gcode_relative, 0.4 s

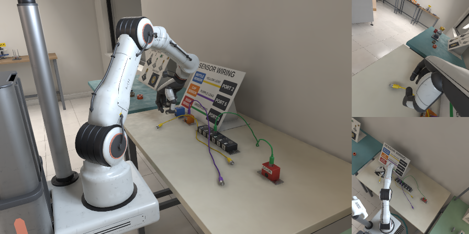R 448 458 61, -16 -11 -98, -18 98 -8, 12, tips 24 43 155, 25 91 156, 9 62 105, -14 57 94, -30 55 85. Base. Camera -37 -745 529, 38 85 -35, 90 -43 -4

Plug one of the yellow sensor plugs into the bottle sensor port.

G91 G1 X-0.7 Y0.4 Z-17.4 A5.2 B-3.9 C10.2 S12.6
